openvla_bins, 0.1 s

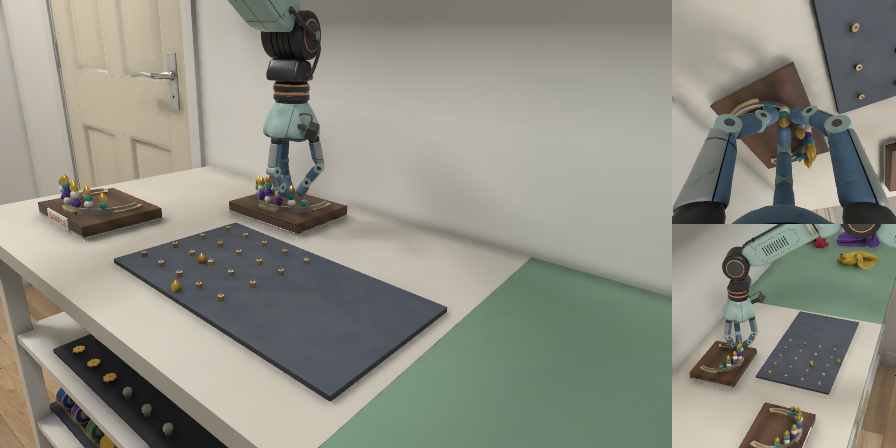R -78 -64 834, -3 93 35, -100 -6 7, 15, tips 0 -15 146, 13 8 146, -14 8 146. Base. Camera 303, 4 -94 -35

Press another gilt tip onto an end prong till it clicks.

128 125 127 128 128 128 32 128 127 128 129 128 128 128 128 128 128 128 128
